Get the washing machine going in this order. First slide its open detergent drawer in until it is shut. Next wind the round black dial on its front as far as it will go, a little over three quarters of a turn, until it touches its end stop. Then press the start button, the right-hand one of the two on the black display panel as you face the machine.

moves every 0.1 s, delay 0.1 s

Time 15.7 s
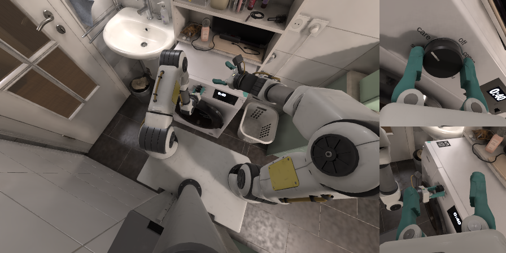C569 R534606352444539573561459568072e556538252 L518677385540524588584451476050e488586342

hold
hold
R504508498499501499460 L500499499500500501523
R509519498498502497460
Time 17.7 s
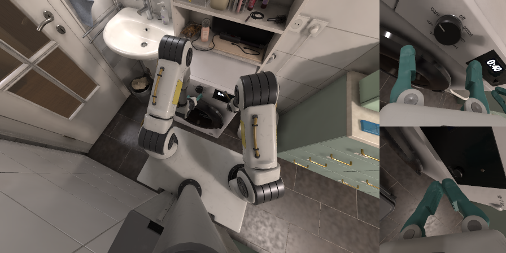C569 R569682355514586549562454563000e544568298 L511672367536547581589458484072e491569333

hold
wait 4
R500498498
hold
hold
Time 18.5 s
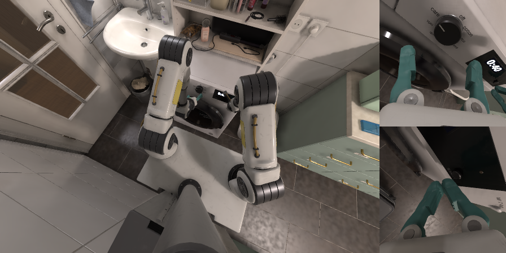C569 R569682355514586550562453563000e544568298 L511672368536547581589458484072e491569333

hold
R501501505
R503502510
R504502512
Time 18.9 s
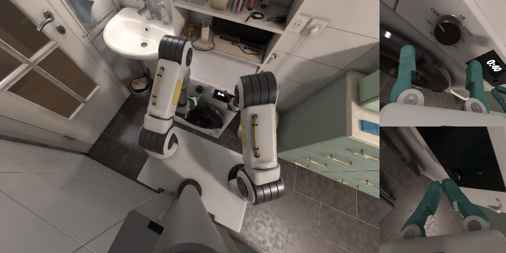C569 R569682357514586550562453563000e545569299 L511672368536547581589458484072e491569333

R505501510
R503500506
R502499503
R499498498
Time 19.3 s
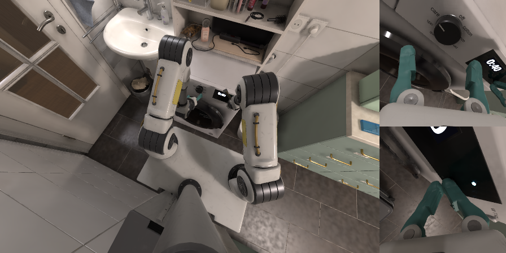C569 R570683360514586549562454563000e547570300 L511672368536547581589458484072e491569334

R496496491
R491490480 L500499499
R488485472500500500540
R486482468500500500540
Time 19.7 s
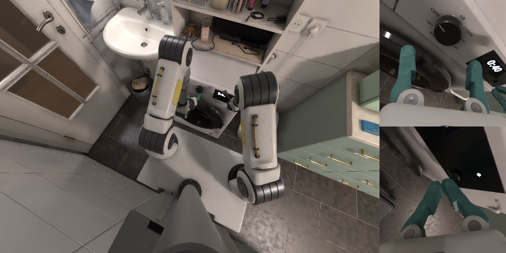C569 R567680353514586550562453563000e543565295 L511672367536547581589458484072e491569333

R486482468500500500540 L500499498
R488485473500500500540
R491489480500500500540
R495494489500500500526
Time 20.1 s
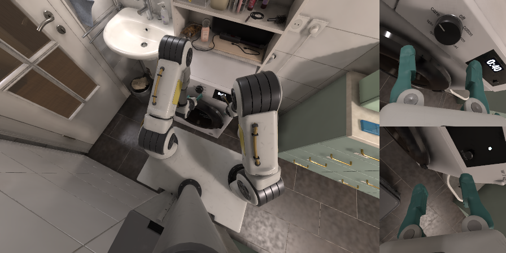C569 R563674343514586550562453563059e538559289 L511672368536547581589458484072e491569333

hold
hold
hold
hold
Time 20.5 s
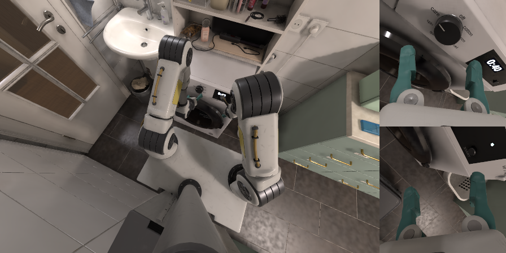C569 R562674342514586550562453563071e537558288 L511672367536547581589458484072e491569333

hold
hold
hold
hold
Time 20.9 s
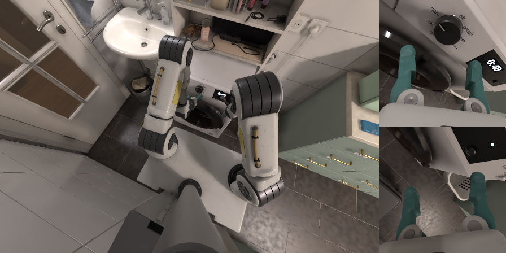C569 R562674342514586550562453563071e537558288 L511672367536547581589458484072e491569333

hold
hold
hold
hold
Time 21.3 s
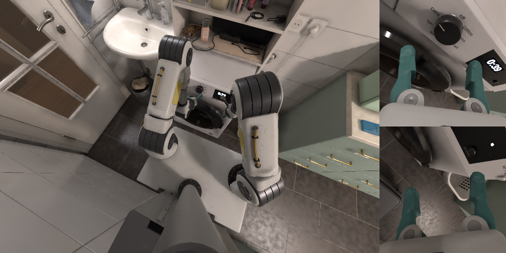C569 R562674342514586550562453563071e537558288 L511672367536547581589458484072e491569333

hold
hold
hold
hold
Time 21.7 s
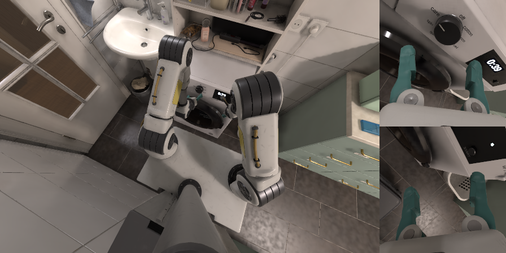C569 R562674342514586550562453563071e537558288 L511672367536547581589458484072e491569333

done
